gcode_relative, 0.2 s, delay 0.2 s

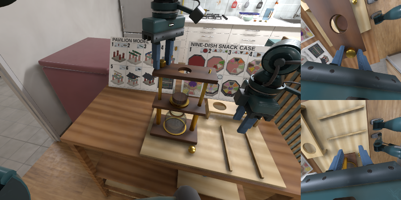R 441 -185 172, 0 0 -100, -100 0 0, 43. L 499 75 315, 0 0 -100, -80 61 0, 36. Base. Camera 112 20 491, 75 18 -64, 23 -97 0

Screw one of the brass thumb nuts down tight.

T2 G91 G1 X0.4 Y1.0 Z-0.1 A0.0 B0.0 C24.8 S36.4
